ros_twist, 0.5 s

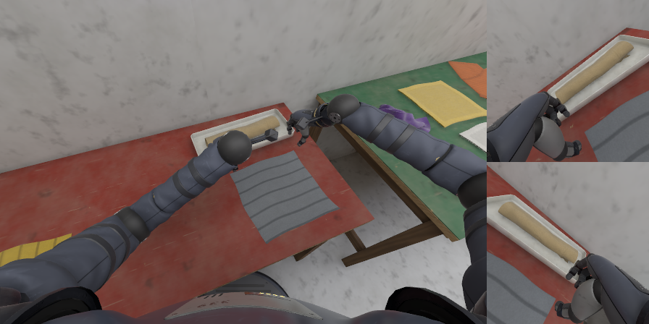R 599 -182 895, 0 3 -100, 90 44 1, 28, tips 15 16 124, 15 75 125, 6 44 74, -10 40 66, -21 39 60. L 497 42 893, 2 -2 -100, -92 -40 -1, 31, tips 15 -14 125, 15 -77 126, 6 -43 74, -10 -40 66, -22 -40 59. Base. Head 0 54. Camera 123 0 1407, 58 0 -81, 0 -100 0

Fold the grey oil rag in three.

right_twist: {linear: {x: -0.102, y: -0.050, z: -0.041}, angular: {x: -0.03, y: -0.03, z: -0.04}}
right_gripper: {position: 0.018}
right_thumb: {thumb_x: 0.000, thumb_y: 0.011, thumb_z: -0.001}
right_index: {index_x: -0.001, index_y: -0.006, index_z: 0.000}
right_middle: {middle_x: 0.000, middle_y: 0.000, middle_z: 0.000}
right_ring: {ring_x: 0.000, ring_y: 0.000, ring_z: -0.003}
right_little: {little_x: 0.000, little_y: 0.000, little_z: 0.000}
left_twist: {linear: {x: -0.095, y: -0.059, z: -0.042}, angular: {x: 0.05, y: 0.01, z: -0.08}}
left_gripper: {position: 0.010}
left_thumb: {thumb_x: 0.001, thumb_y: -0.022, thumb_z: -0.004}
left_index: {index_x: 0.001, index_y: 0.016, index_z: -0.003}
left_middle: {middle_x: 0.000, middle_y: 0.000, middle_z: -0.004}
left_ring: {ring_x: 0.000, ring_y: 0.000, ring_z: -0.003}
left_little: {little_x: 0.001, little_y: 0.000, little_z: -0.002}
cmd_vel: {linear: {x: 0.000, y: 0.000}, angular: {z: 0.000}}
head: {pan: 0.00, tilt: 0.00}
